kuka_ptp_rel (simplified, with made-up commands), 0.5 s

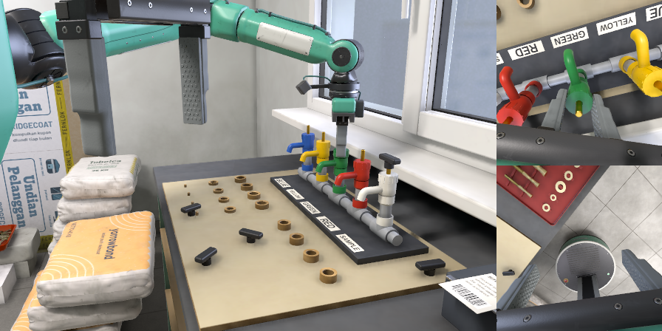R joints 107 23 -89 95 -73 96 -107, 557 -39 344, 0 0 -100, 0 -100 0, 110. L joints -54 110 36 78 106 -74 -166, 558 642 160, -1 0 -100, -25 97 0, 33. Torso joints 636. Base. Camera 760 -305 403, -40 87 -28, 91 41 -2

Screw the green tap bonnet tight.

R: PTP_REL {A1 0.02, A2 0.06, A3 0.01, A4 0.08, A5 0.01, A6 -0.01, A7 0.03}
L: PTP_REL {A1 0.17, A2 0.00, A3 -0.14, A4 0.17, A5 -0.26, A6 -0.01, A7 -0.28}
L: GRIP(47.6)
